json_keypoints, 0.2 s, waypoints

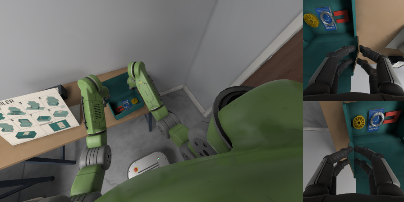R 596 -119 181, 43 3 -90, -5 100 1, 1, tips 18 -8 146, 18 9 147, -18 8 147, -18 -17 147. L 589 94 180, 42 1 -91, -3 100 0, 3, tips 19 17 147, 18 -2 146, -18 -6 146, -18 11 146. Base. Camera 97 -28 769, 48 -22 -85, -41 -91 0
{"right": {"points": [544.7, -122.8, 289.3, 596.3, -129.5, 180.7, 595.3, -108.8, 180.9], "thumb": [18.4, -8.0, 146.5], "index": [18.4, 8.7, 146.5], "middle": [-18.4, 8.1, 146.9], "ring": [-18.4, -17.2, 147.4]}, "left": {"points": [537.9, 92.4, 289.1, 588.5, 105.3, 180.5, 589.1, 82.6, 180.5], "thumb": [18.6, 16.9, 146.6], "index": [18.4, -1.9, 145.8], "middle": [-18.4, -5.6, 146.0], "ring": [-18.4, 11.0, 146.2]}, "base": [0.0, 0.0, 0.000]}

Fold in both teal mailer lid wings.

{"right": {"points": [543.6, -124.0, 288.5, 595.6, -129.9, 180.1, 594.3, -110.0, 180.2], "thumb": [18.4, -4.4, 146.5], "index": [18.4, 4.7, 145.6], "middle": [-18.4, 3.8, 145.9], "ring": [-18.4, -13.0, 145.7]}, "left": {"points": [536.9, 92.9, 290.1, 588.2, 104.8, 181.8, 588.7, 84.8, 181.7], "thumb": [18.7, 2.7, 140.5], "index": [18.4, 14.7, 135.7], "middle": [-18.4, 12.0, 136.0], "ring": [-18.4, -8.0, 136.7]}, "base": [-0.1, 0.0, 0.000]}
